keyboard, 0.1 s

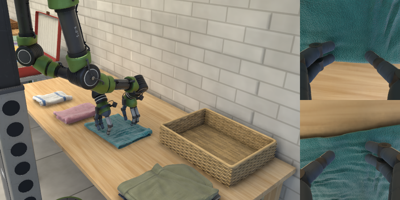R -94 739 1397, -1 100 0, 67 0 -74, 48, tips 0 -33 145, 12 32 146, -12 32 146. L -215 739 1295, 0 100 0, 66 0 -75, 48, tips 0 33 145, 12 -32 146, -12 -32 146. Base. Camera 777, 1 41 91, 100 -2 0

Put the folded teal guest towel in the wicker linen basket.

R> a1 f2 x1 L> f2 s1
